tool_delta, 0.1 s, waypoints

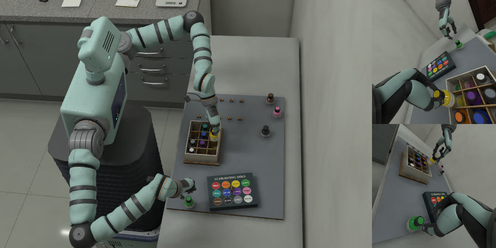R -117 1375 760, 0 100 0, 80 0 60, 16, tips 13 20 105, 13 59 105, 6 36 62. L -8 1338 1015, 1 100 0, -37 0 93, 8, tips 13 -25 104, 13 -55 105, 5 -37 53. Base. Camera 1482, -7 78 62, 100 9 0

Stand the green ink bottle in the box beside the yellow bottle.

R500501500500500500501t500500500i500500500m500500500 L511496509500500501492t502482494i503518494m500501501 B500500500
